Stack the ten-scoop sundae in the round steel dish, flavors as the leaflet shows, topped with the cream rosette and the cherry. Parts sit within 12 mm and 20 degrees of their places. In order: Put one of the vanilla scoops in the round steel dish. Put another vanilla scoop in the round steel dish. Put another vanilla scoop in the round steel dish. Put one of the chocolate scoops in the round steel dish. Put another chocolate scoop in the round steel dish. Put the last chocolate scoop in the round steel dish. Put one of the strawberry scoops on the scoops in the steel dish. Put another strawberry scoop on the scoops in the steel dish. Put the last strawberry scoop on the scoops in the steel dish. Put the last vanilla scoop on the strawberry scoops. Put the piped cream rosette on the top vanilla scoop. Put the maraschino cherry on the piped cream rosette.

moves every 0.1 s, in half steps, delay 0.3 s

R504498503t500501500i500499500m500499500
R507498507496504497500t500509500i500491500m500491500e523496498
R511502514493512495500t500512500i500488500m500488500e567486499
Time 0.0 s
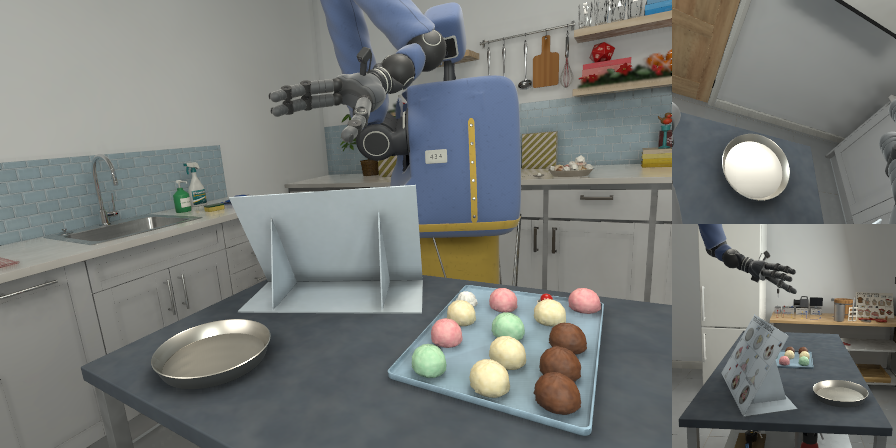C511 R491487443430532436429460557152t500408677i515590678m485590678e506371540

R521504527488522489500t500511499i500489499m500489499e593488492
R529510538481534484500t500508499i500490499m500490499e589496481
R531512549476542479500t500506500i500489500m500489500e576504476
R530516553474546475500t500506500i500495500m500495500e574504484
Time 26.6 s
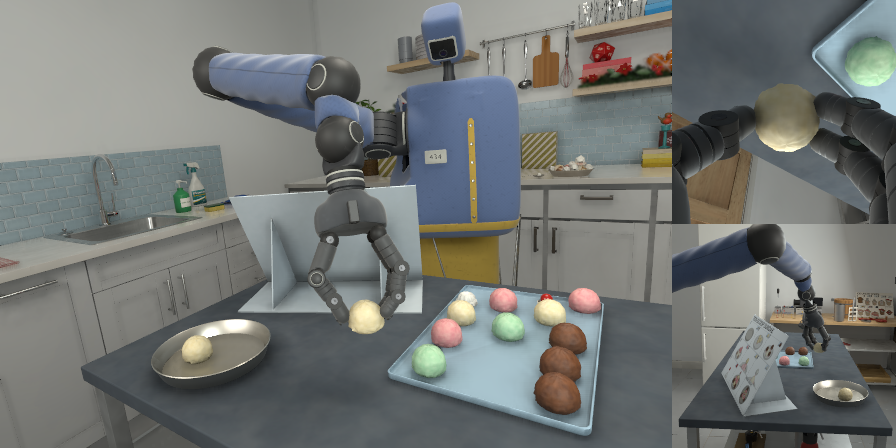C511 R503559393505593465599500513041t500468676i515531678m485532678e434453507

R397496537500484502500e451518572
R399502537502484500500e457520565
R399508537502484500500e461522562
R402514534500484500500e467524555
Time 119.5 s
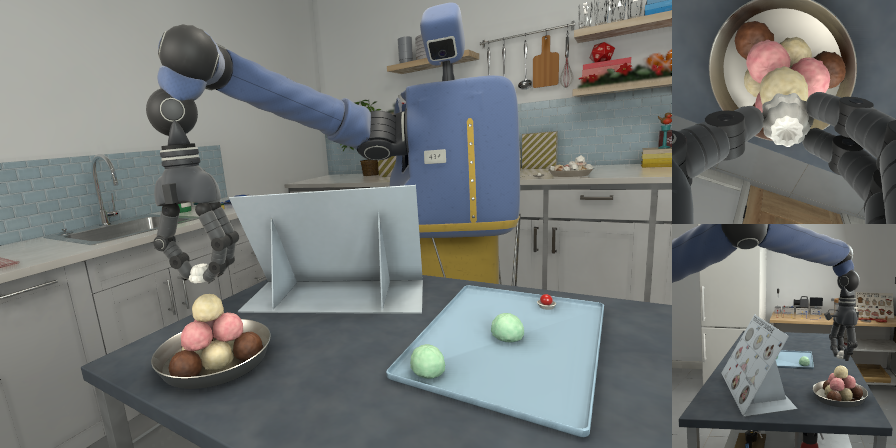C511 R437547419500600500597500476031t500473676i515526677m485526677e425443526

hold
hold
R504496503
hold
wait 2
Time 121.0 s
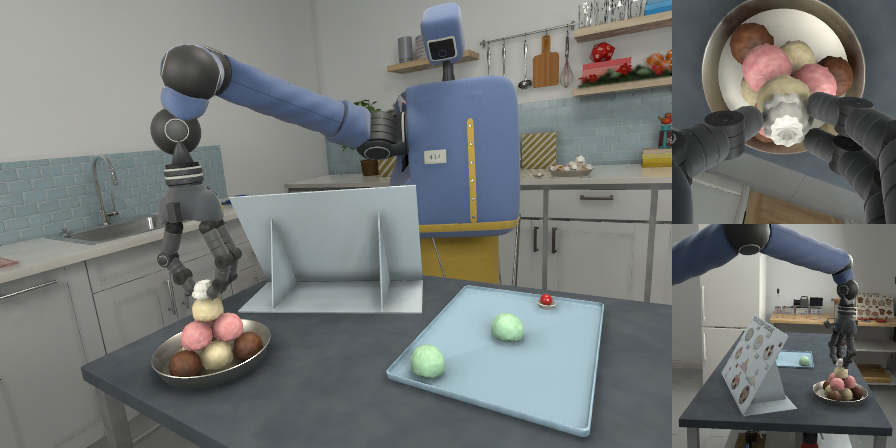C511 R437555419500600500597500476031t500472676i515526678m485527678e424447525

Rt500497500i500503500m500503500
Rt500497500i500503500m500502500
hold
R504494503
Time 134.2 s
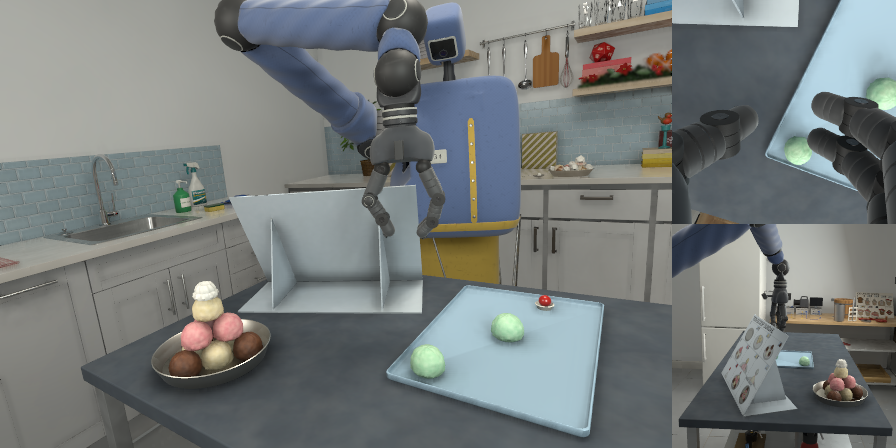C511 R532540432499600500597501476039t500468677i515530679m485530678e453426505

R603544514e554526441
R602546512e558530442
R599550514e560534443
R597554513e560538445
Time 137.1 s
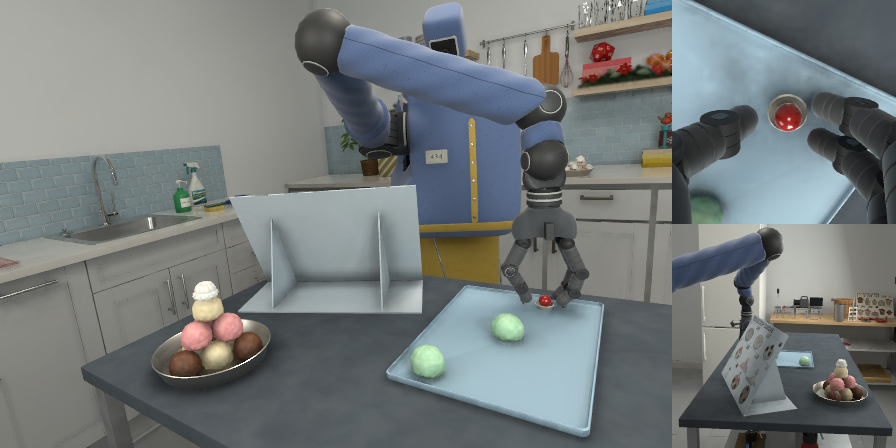C511 R596582440500600500597500476039t500468677i515530679m485530678e501451465

R502504500
R504504503
R504506503
R502506502
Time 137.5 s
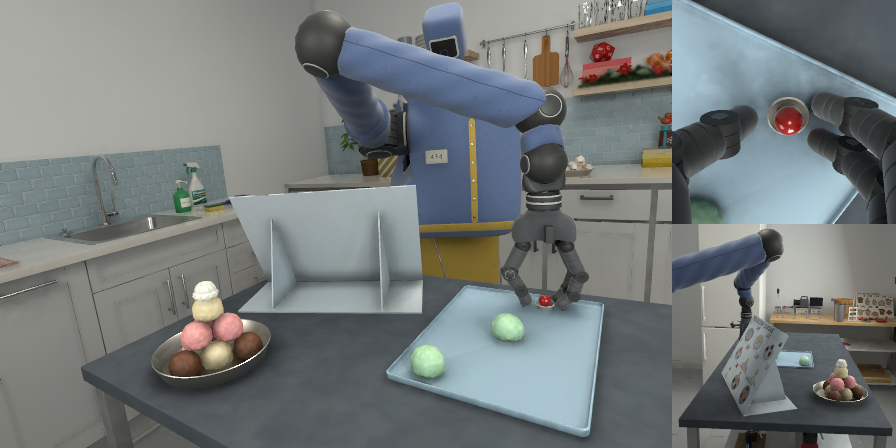C511 R596584440500600500597500476039t500468677i515530679m485530678e501452465

R502498502
Rt500499500
R502498500
hold
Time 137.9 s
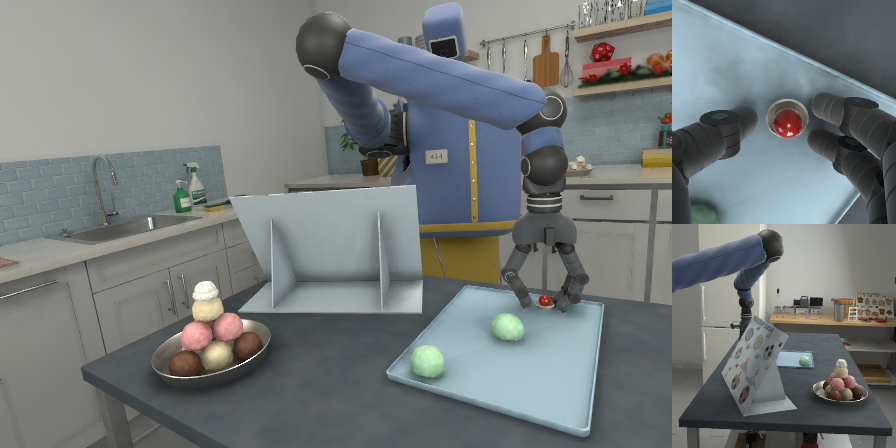C511 R596584440500600500597500476039t500469677i515530678m485530678e501453465

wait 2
R502496502502500500500t500505500i500495500m500495500
R500494502i500494500m500494500
R502494500t500505500i500494500
Rt500505500i500494500m500494500
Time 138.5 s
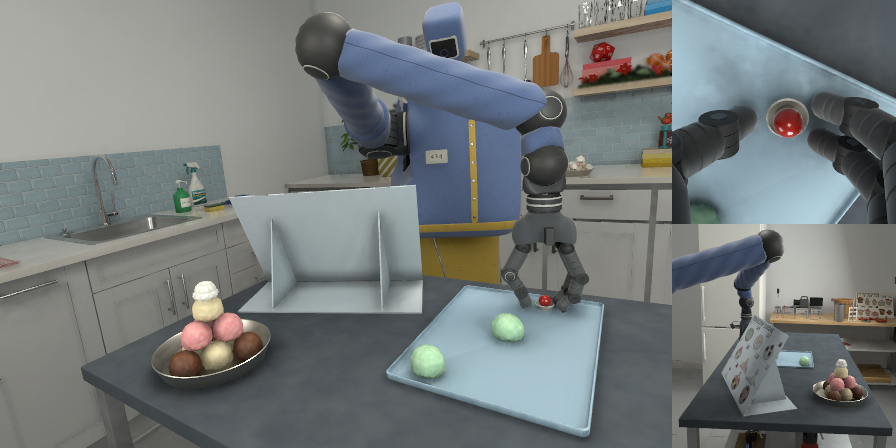C511 R596584440500600500597500476040t500468677i515530678m485530678e501453465

Rt500505500i500494500m500494500
R502498502t500505500i500494500m500494500
Rt500505500i500494500m500494500
Rt500501500i500499500m500494500
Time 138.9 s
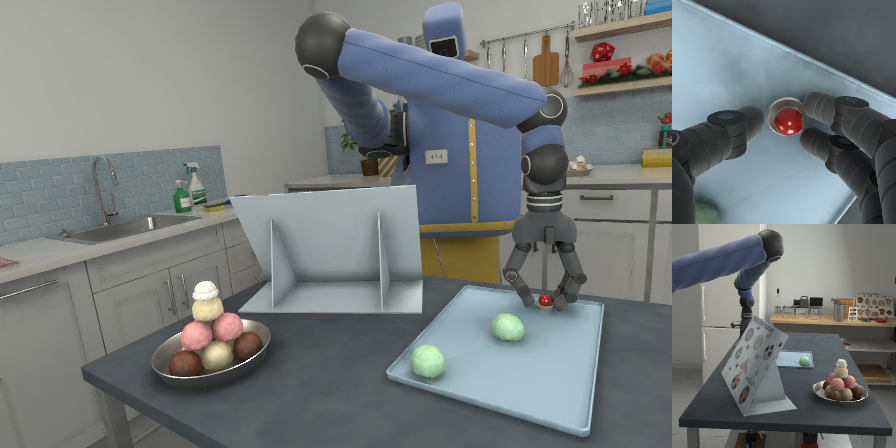C511 R596584440500600501597500476028t500474677i515524678m485524678e501452465

Rt500503499i500497499m500498499
Rt500504498i500496498m500498498
Ri500497498m500499498
Rt500505499i500496499m500498499
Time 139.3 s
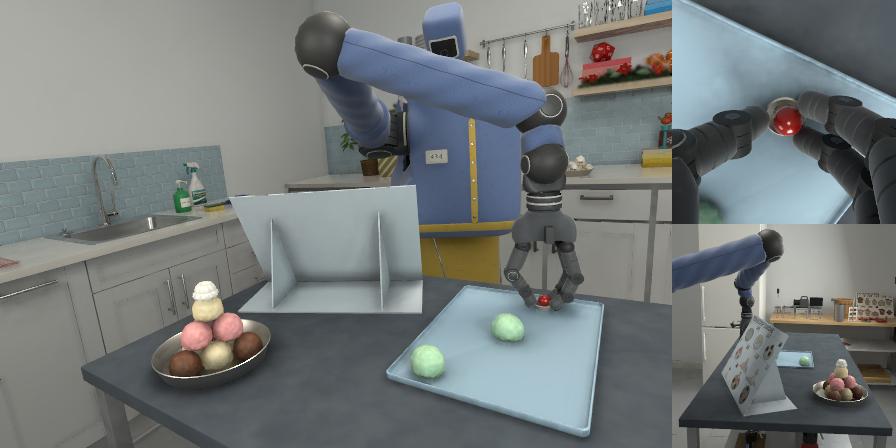C511 R596584440500600500597500476020t500477677i515520679m485518679e501452465

hold
Rm500497500
Ri500496499
Rt500503499
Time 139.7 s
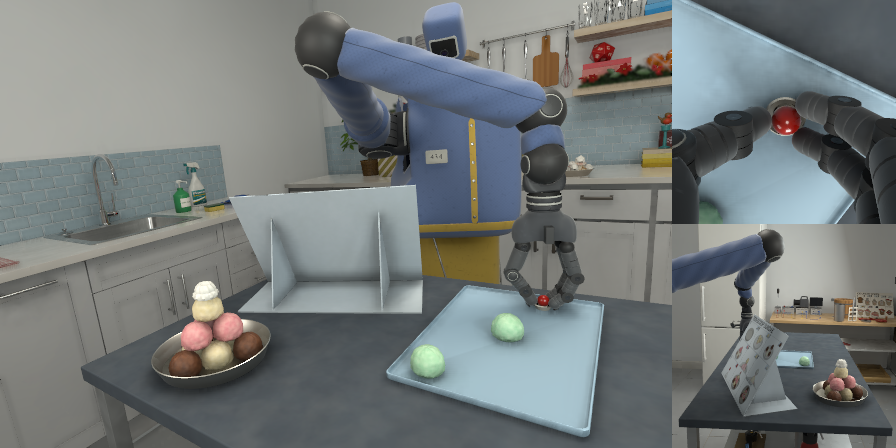C511 R596584440500600501597500476016t500479676i515518678m485518677e501452465

R502498500
Rt500504499
hold
R504498503
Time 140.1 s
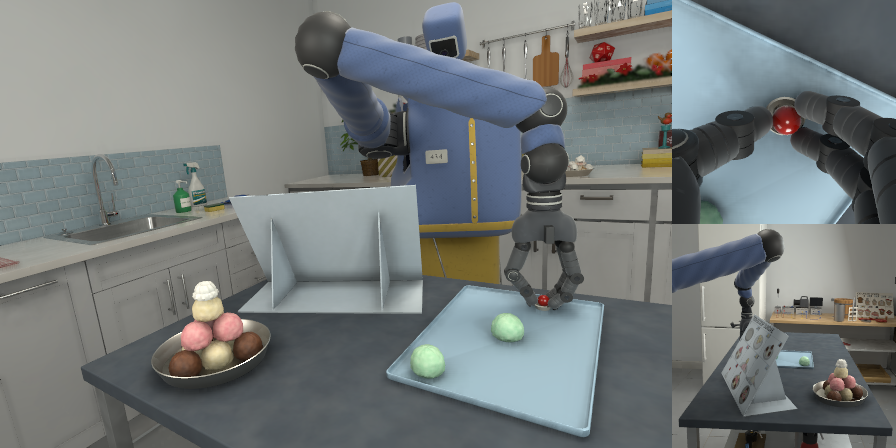C511 R596583440500600501597500476015t500480676i515517678m485516678e501452465

R504496503
hold
R502494500
R502488500t500502499m500498499
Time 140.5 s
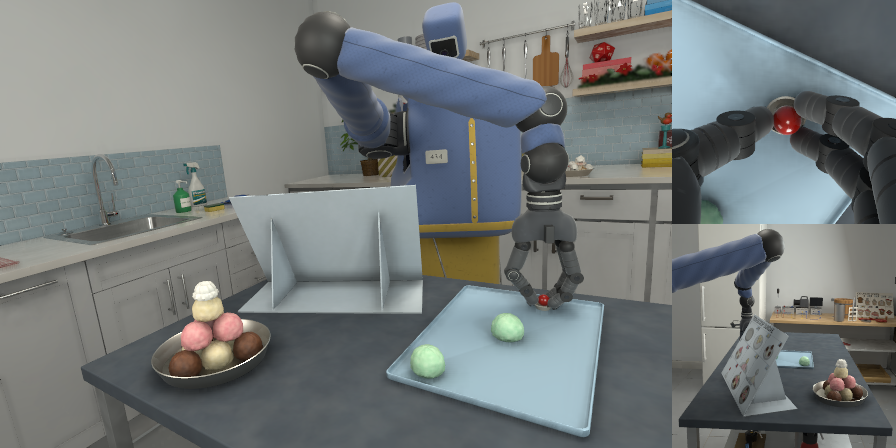C511 R596583440500600501597500476013t500481676i515517678m485516678e501452465

R502482500
R502478502
R502476502m500499500
R502484502
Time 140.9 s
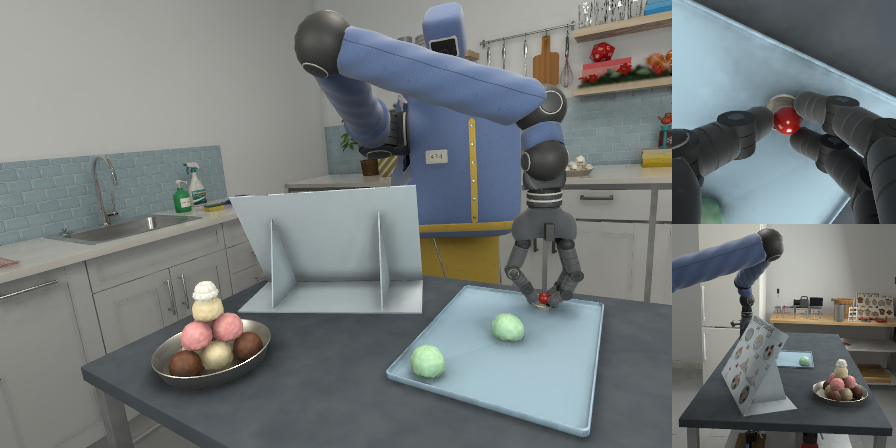C511 R596582440500600501597500476013t500481676i515517678m485516678e500451465

hold
hold
hold
R504498501
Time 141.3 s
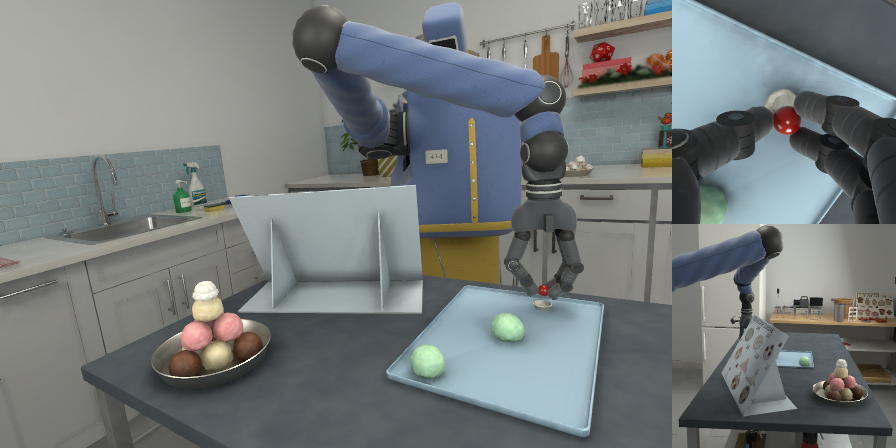C511 R596578440500600500597500476013t500481676i515517678m485516678e500449466

hold
hold
R502500500
hold
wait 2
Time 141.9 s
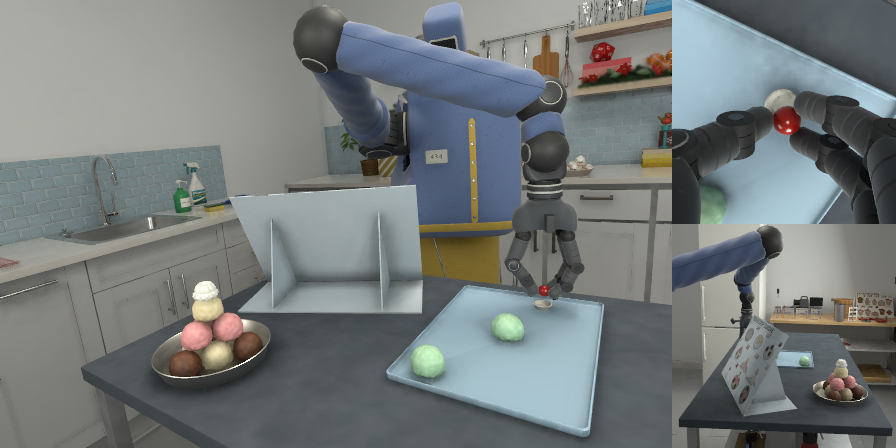C511 R596578440500600500597500476013t500481676i515517678m485516678e500449466

R494482501
R482464498
R458446494e460464529
R437438490e441456539
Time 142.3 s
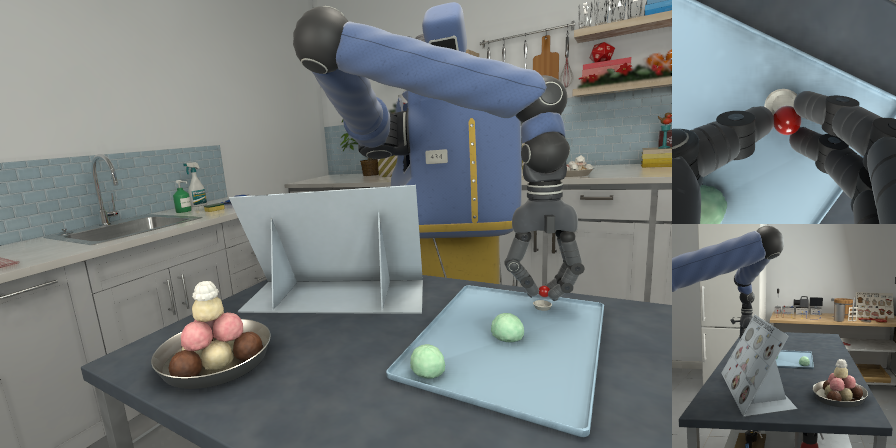C511 R596578440500600501597500476013t500481676i515517678m485516678e500449466

R421434488
R413438487
R409442486
R407444486m500498499e431470551
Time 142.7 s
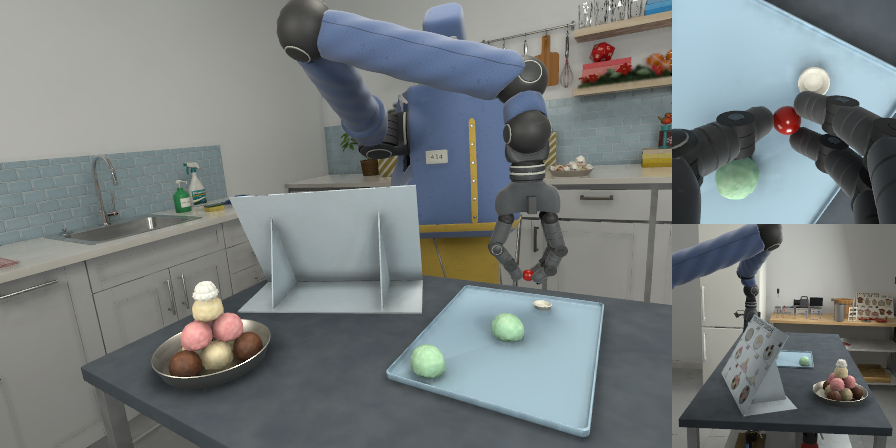C511 R587569439500600500597500476013t500481676i515517678m485516678e492442472

R405448485t500503499e434470554
R405448485t500502499e439474553
R405452487m500499500e440480553
R403454487e443484552
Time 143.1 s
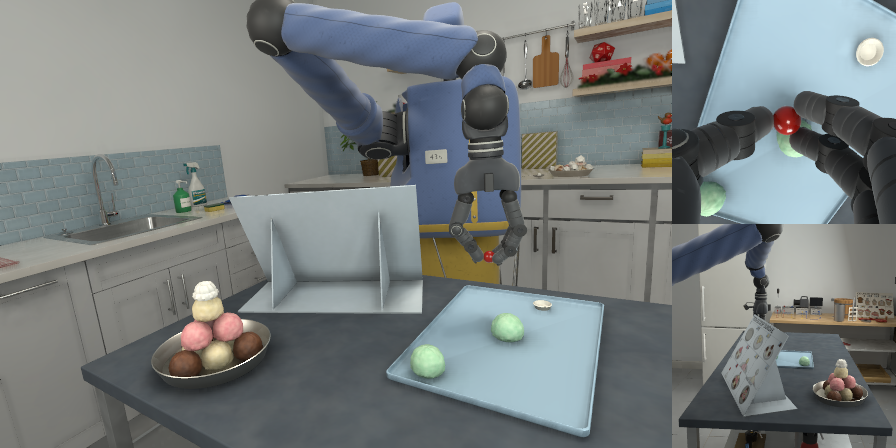C511 R565555435501600500597499476013t500481676i515517678m485515677e475435483

R401456486e445486552
R401458486e449488551
R400462488500500502500e462472556
R398466488t500502500e472460558
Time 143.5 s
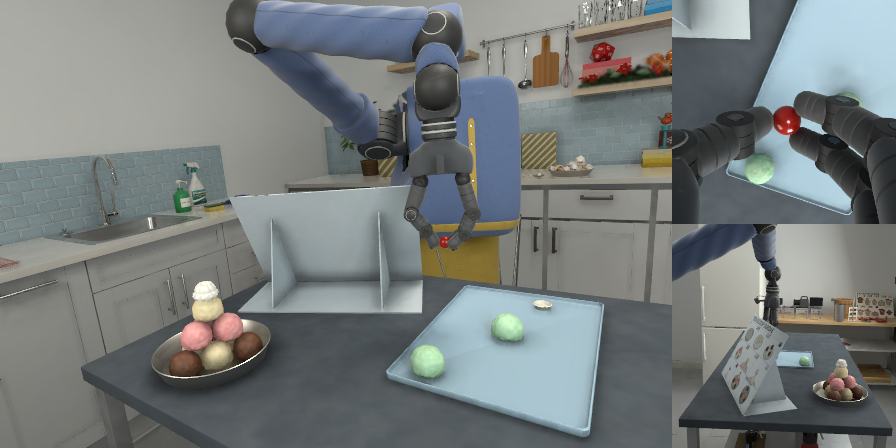C511 R544545432501600500597499476013t500481676i515517678m485515678e462430495

R398468490e471470553
R396472490e464492546
R394478489e463502542
R394480489e464506536
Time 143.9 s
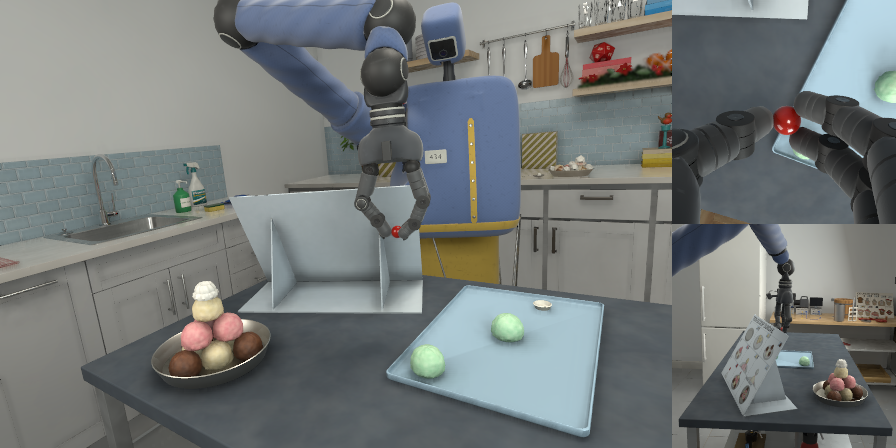C511 R521538428501600500597499476013t500480676i515517678m485515678e453424507

R394486491e467506532
R394490491t500503499m500498499e470508529
R394494489t500504499i500497499e473512525
R394500489e473516521
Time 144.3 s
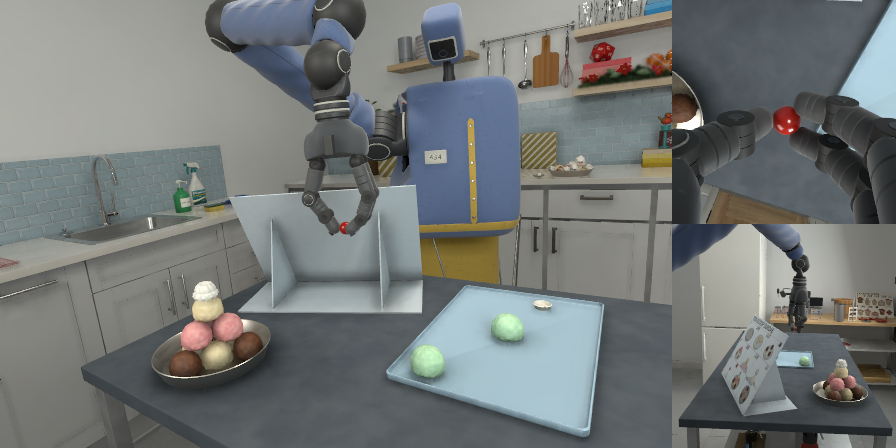C511 R498534426501600501597499476013t500480677i515517678m485515678e444423517

R394504491e476516518
R394508491t500503499e479518514
R394512491e480520510
R396514490e478526506
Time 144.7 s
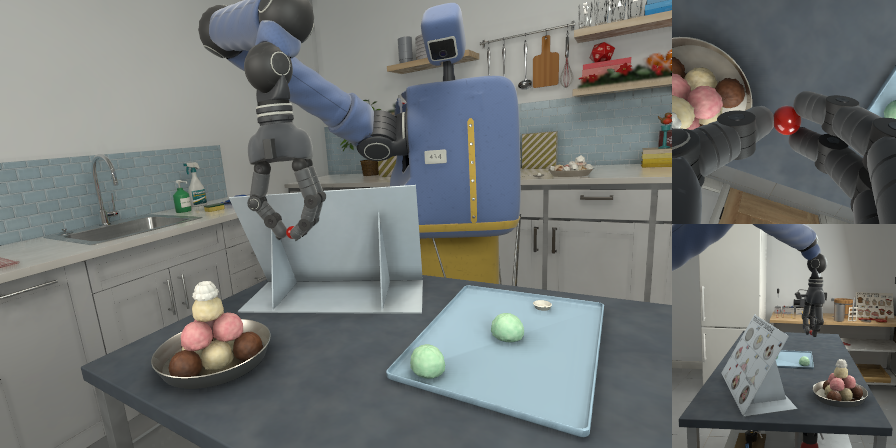C511 R475534423501600501597499476012t500481677i515517678m485515677e438425524

R398516490e475536501
R406522492e478536498
R430520494e487526495
R456516497e493518495
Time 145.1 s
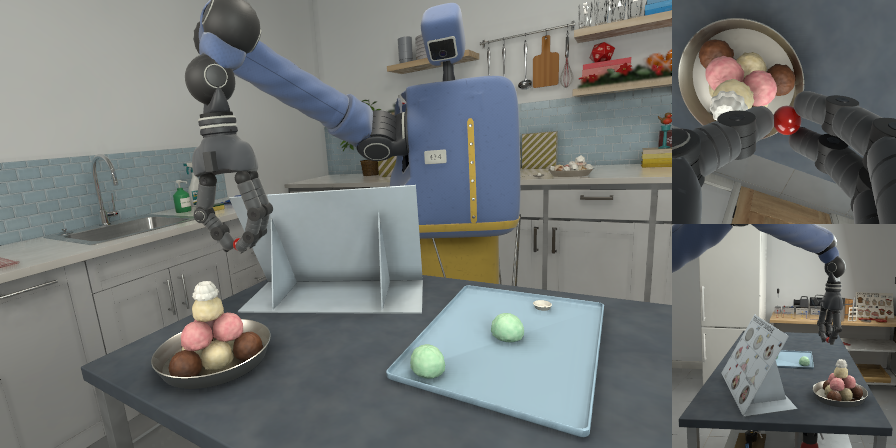C511 R452537421501600501597499476012t500481677i515517678m485515677e433429527

R480508500
hold
R504496501
hold
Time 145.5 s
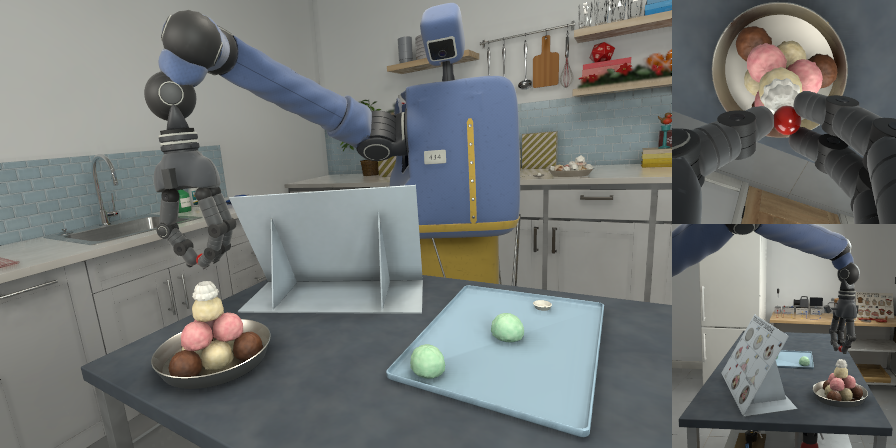C511 R437542419501600501597499476012t500481677i515517678m485515677e430434527

R504500501
R504514501
R504528501
R502530500
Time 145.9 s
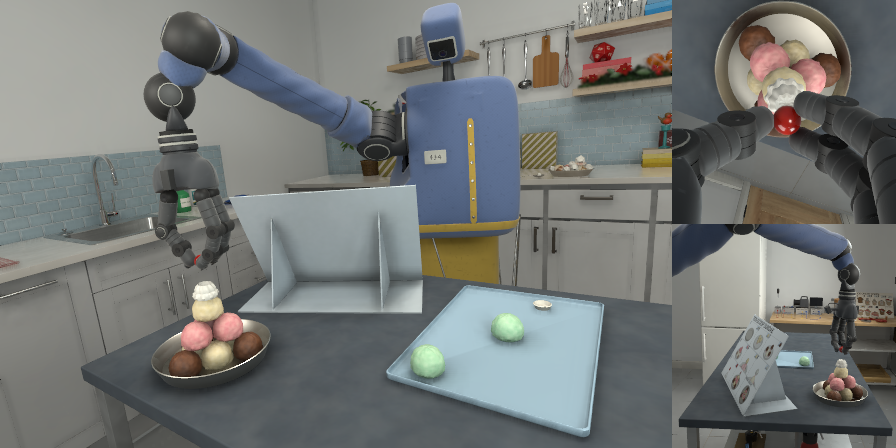C511 R437542419500600501597500476012t500481677i515517678m485515677e430434527

R504524501t500502499m500499500
R504516503t500501500i500499500
R504506503t500499500i500501500m500501500
R504500503t500498500i500502500m500502500
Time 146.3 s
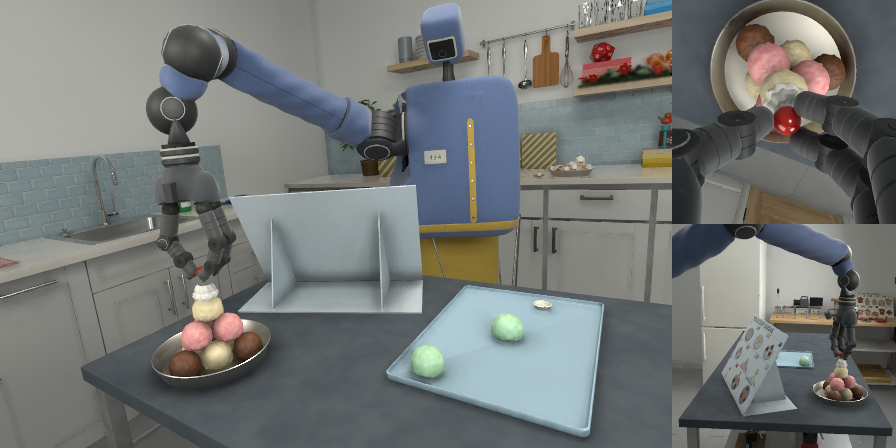C511 R437547419500600501597500476012t500481677i515517678m485515677e429437526

Rt500497500i500504500m500504500
Rt500496500i500505500m500505500
Rt500496500i500505500m500505500
Rm500504500
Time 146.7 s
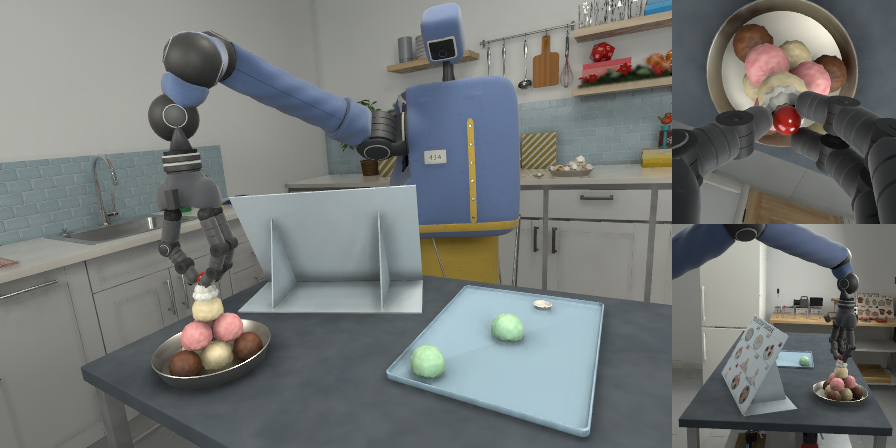C511 R437549419500600501597500476015t500480677i515518678m485516678e428438526

hold
Rm500502501
hold
R502496502m500501500
hold
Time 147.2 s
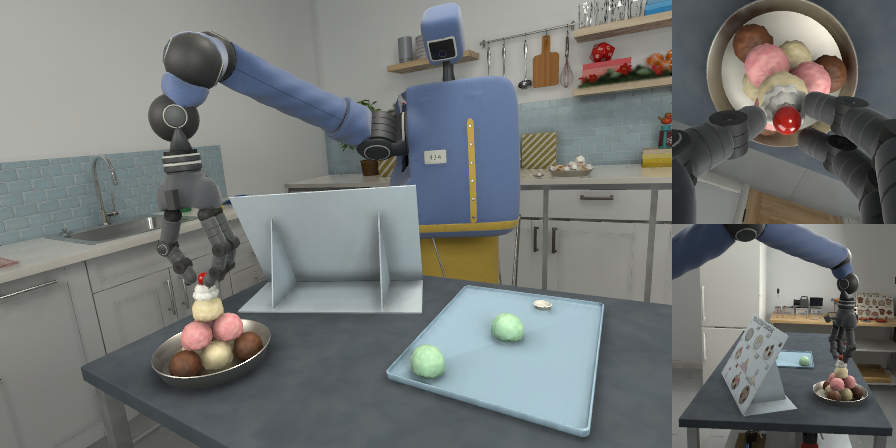C511 R437549419500600501597500476026t500475677i515523678m485523678e428438526

R502494502
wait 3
R504480503
R503462505498500502500t500496500i500504500m500504500
R506438511493500503500t500488500i500513500m500513500e499474526
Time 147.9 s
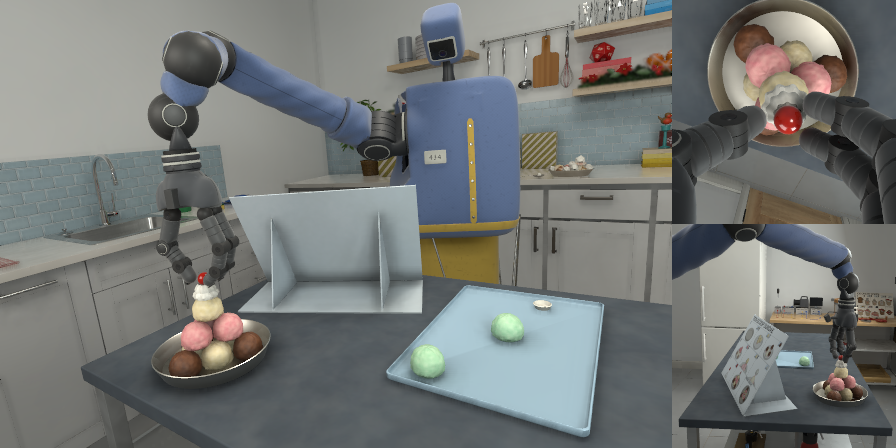C511 R437549419500600501597500476026t500475677i515524678m485523678e428438526

R508424522489500504500t500484500i500516500m500516500e490470549
R510420533478500506500m500513500e470480582
R512430541470500506500
R513438547468500508500
